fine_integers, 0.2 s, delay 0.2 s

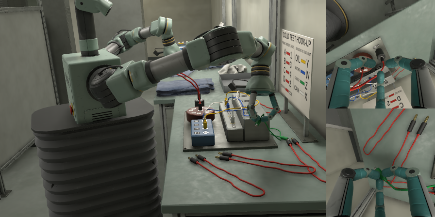R 489 -353 167, -25 -32 -91, 84 39 -37, 9, tips 0 -11 129, 12 5 132, -13 5 132. L 474 289 228, 26 5 -97, 33 94 13, 25, tips 0 21 133, 18 -11 133, -18 -10 132. Base. Camera -138 -1248 561, 31 91 -29, 94 -34 -8
48925,-35280,16703,-15799,-25796,6453,900,0,-1070,12894,1244,473,13238,-1271,455,13246,47439,28944,22828,5050,28469,1338,2534,0,2078,13252,1786,-1053,13264,-1765,-1045,13247,0,0,0

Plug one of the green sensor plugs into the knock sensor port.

51939,-24648,21098,-19982,-26407,3570,0,0,-921,12851,-200,58,12188,182,50,12194,47468,28940,22810,5054,28472,1337,2555,0,2129,13250,1793,-1066,13246,-1772,-1059,13229,-7,-21,-4
